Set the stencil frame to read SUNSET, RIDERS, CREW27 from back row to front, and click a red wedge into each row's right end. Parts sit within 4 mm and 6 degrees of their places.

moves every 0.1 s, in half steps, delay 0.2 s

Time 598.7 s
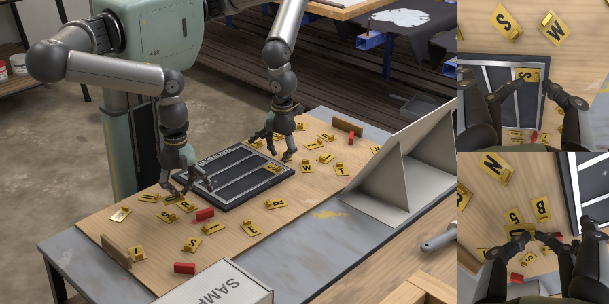C530 R463722584502600500596498529003t500488644i523583643m500509646r477577645e394625574 L528723629498600505559505419027t500524645i523402634m500479647r477399631e546613689

R606496565499562497500e618486523 L538490596498548499500i500496496r500499499e548496585
R605498564499562497500e614498531 L539490603496552498500e552512599
R606498565499562497500e611512536 L537492602496552500500r500498498e550522608
R604498561499560497500e608518543 L534494594497548501500e539524603
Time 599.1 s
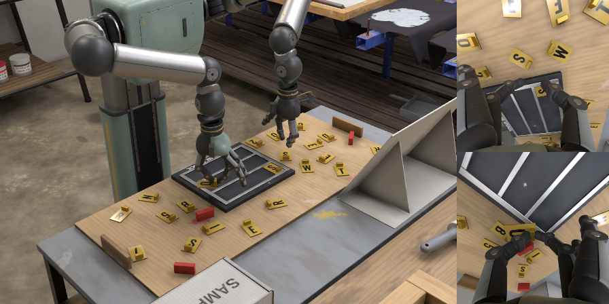C530 R487722598503600499598497482003t500488644i523581644m500509646r477577645e419624579 L535721649500600503528503404026t500523645i523403634m500479647r477399631e556611709

R602502560501560498500e604522550 L529492578500542500500e524514583
R597506558501558498500e599524557 L521494557500530500500e512504559
R581510548499548497500 L511496532501518498500r500497497
R564512538499538497500 L502496514501508498500
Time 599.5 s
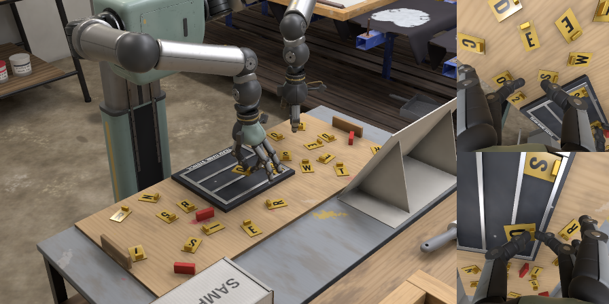C530 R510723611502600498581497441003t500488644i523581644m500509646r477577645e442628590 L542720666499600501497501400026t500523645i523404634m500479647r477399631e562614728

R538514523499524497500 L498498504500502500500
R519514511498514499500 L496498500
R505512504 L496498500
R497508501
